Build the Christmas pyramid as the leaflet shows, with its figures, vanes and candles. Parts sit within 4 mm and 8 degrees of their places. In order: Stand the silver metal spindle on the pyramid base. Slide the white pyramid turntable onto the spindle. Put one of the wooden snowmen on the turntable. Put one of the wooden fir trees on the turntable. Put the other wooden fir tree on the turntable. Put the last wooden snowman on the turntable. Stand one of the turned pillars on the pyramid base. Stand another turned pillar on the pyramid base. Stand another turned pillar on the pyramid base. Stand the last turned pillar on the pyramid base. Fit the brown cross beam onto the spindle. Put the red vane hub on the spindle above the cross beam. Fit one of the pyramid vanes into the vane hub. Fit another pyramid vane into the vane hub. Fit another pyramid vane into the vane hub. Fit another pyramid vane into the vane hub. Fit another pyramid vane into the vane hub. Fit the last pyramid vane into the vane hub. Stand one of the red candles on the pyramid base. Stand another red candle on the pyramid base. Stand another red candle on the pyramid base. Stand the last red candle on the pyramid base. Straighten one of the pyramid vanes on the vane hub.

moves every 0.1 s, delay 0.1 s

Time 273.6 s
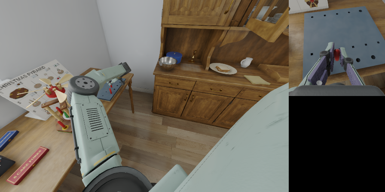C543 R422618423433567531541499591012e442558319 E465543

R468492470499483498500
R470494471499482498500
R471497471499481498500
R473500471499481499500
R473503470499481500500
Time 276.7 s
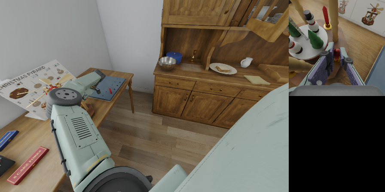C543 R378628378432567471461501592012e427564309 E465543

hold
hold
R500500500
hold
R504496502
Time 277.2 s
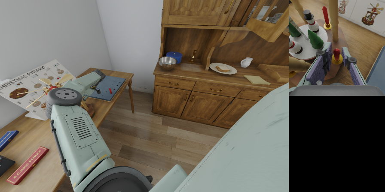C543 R378628378432567471461501592024e427564309 E465543

R509492504
R514487506
R518484508500501500500
R526483514501505499500
R535484519501509498500
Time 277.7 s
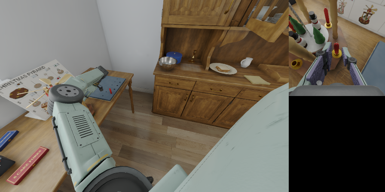C543 R384622381431567472463501593024e429561310 E465543

R541486522501512496500
R542489524501515496503
R541492524501516496500
R540493523501517495500
R540495522500517495500
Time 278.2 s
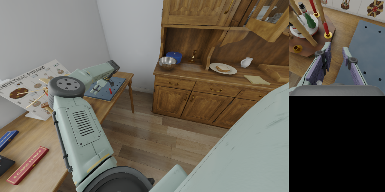C543 R406616393431572491488500599027e433554311 E465543

R540496521500517495500
R540499522500516495500
R540503522500515496500
R534511523500512496500
R525517523500510497500
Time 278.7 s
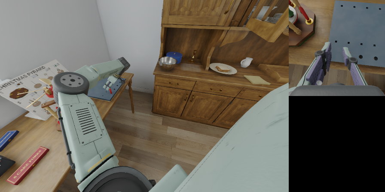C543 R428615405437577511517501598027e437552314 E465543

R512517517500506498500
R503514510500504499500
R499507504
R499503501
hold
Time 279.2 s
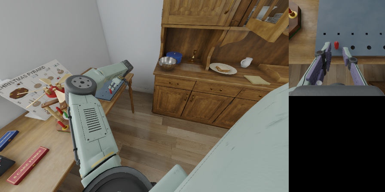C543 R432622412440579516526500597027e441557318 E465543

hold
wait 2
R496505501
R492511502
R488516503
R487517503
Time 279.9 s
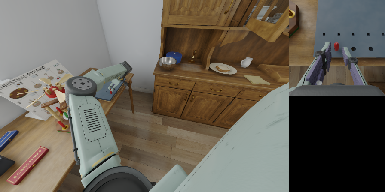C543 R430625412441579515526500597027e440558318 E465543

R489516503
R491513502
R494508502
R496505501
R498503501
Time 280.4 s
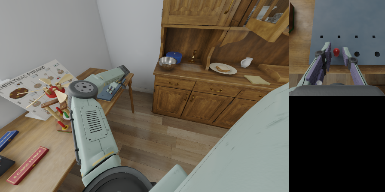C543 R425632413441579516526500597027e439563319 E465543

R499501500
hold
hold
R500500500500500500482
hold
hold
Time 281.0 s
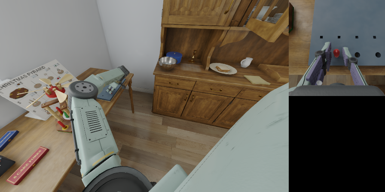C543 R424632413440579516526500597026e439563319 E465543

hold
hold
R500500500500500500494
hold
hold
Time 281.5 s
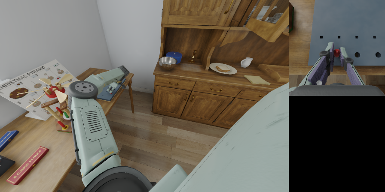C543 R424632413440579516526500597013e439563319 E465543

R500499500500500500504
R500494500
R500488500
R500483500
R500481499
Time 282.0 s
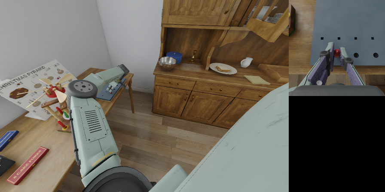C543 R424629413440579516526500597013e439562318 E465543

R498480492
R494480483e484486484
R489480470
R486483460
R484486453500501500500e466481459
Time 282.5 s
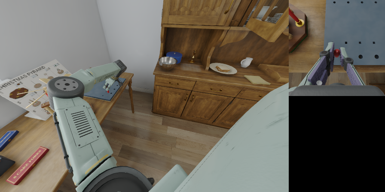C543 R421618404440579516526500597013e433554311 E465543

R483491450500502499500e462493455
R483497451499503499500e462505453
R482500452499504500500e466505451
R481503451500505500500
R481506451500505500500e474503447
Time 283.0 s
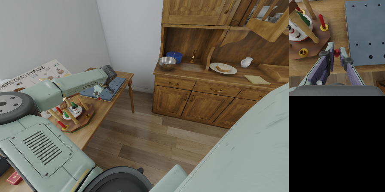C543 R412615378442579520532499595013e414550287 E465543

R480508451499505499500e475512445
R480509453499503499500e481511448
R481509461
R482509468
R486508479500500500500
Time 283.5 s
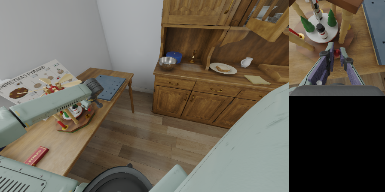C543 R402619354443579524538499593013e404553259 E465543

R490506489
R494503496
hold
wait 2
R501501500
R501503500499500499500
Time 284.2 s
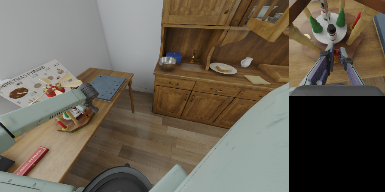C543 R398621350443579524538499593013e402554252 E465543

R502505500
R501505500
R501505500
R500506500
R500506500
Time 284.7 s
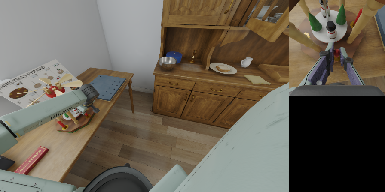C543 R399623350444580523538500593013e402555253 E465543

R500506500
R500506500
R500505500
R500504500
R500503500
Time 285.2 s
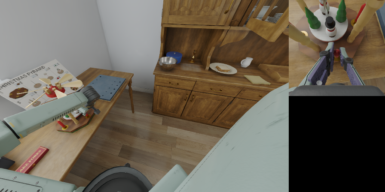C543 R399626350444580523538500593013e402556254 E465543

hold
hold
hold
R500500500500500500511
hold
hold
